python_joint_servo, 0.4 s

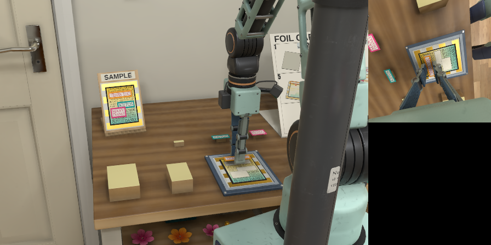R joints 15 14 6 129 -2 37 -84, 380 -62 840, 0 0 -100, -97 23 0, 20. Torso joints 263. Camera -383 443 1355, 82 -38 -43, -43 -90 0
arm.servo_j([0.260, 0.239, 0.096, 2.259, -0.042, 0.646, -1.468])
arm.gripper.move(0.020)
torso.move(0.263)

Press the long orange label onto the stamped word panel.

arm.servo_j([0.261, 0.253, 0.095, 2.264, -0.045, 0.627, -1.468])
arm.gripper.move(0.017)
